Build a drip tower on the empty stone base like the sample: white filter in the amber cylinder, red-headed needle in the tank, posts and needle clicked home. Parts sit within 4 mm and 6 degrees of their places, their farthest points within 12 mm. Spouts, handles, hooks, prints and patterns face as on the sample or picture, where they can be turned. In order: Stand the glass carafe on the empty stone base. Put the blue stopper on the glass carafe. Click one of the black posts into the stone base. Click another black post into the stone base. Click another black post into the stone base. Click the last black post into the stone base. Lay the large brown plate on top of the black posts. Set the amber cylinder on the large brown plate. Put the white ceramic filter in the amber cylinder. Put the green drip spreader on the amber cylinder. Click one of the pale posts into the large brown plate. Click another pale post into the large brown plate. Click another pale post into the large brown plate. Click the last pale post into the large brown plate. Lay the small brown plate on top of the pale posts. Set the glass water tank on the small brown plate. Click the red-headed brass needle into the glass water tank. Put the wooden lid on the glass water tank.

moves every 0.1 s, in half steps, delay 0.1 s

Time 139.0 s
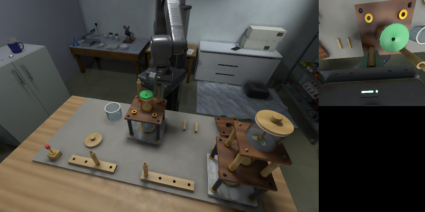C542 R501613383500600500402500521016e507490449

R498536501
R499500498
hold
R500502500
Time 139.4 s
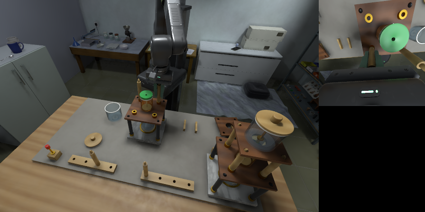C542 R501613383500600500402500521016e507490450

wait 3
R499498502
R499496502
R499498502
hold
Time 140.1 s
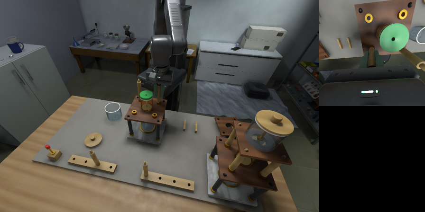C542 R501613383500600500402500521016e507490450

hold
R499500502500500500518
hold
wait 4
R500492500
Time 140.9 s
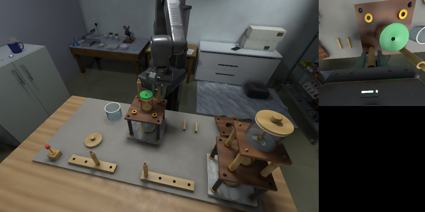C542 R501613383500600500402500521034e507490450

R500480500
R498460501
R496436501
R493420498
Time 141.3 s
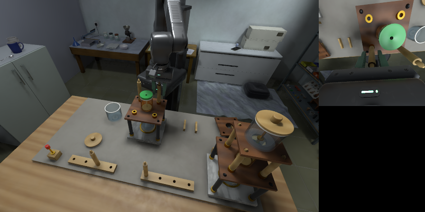C542 R501607383500600500402500521034e506488455

R487412491
R478424481
R470448475
R461482465
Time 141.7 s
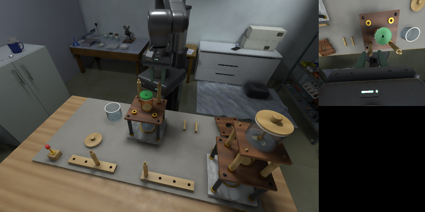C542 R498590380500600500402500521034e505487461

R452510455
R441532444
R432542436
R427546431
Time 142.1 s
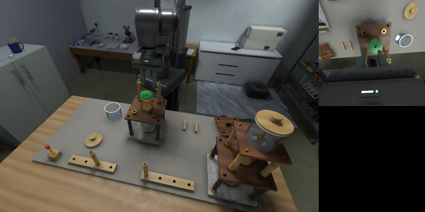C542 R487593369500600500402500521034e502491447

R425544431
R423544432
R425546431
R425546431
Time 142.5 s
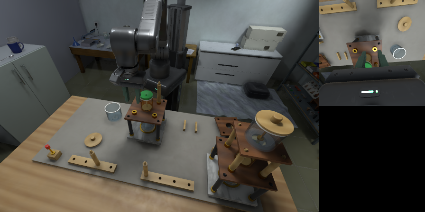C542 R471603354500600500402500521034e496499428

R425544431
R425544431
R428544433
R428544433
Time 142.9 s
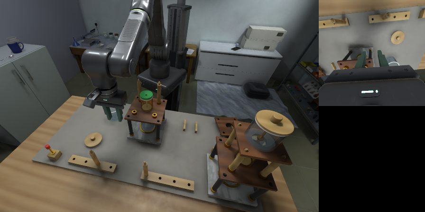C542 R455613339500600500402500520034e487511411

R426544433
R431546438
R444546447
R461540463
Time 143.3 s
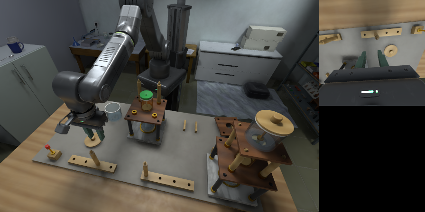C542 R441622326500600500402500520034e480523401

R478532481
R490520494
R498508501
hold
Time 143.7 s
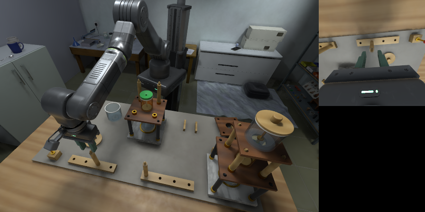C542 R435629320500600500402500520034e476532395

hold
hold
R501506502
R501514504
R501526504
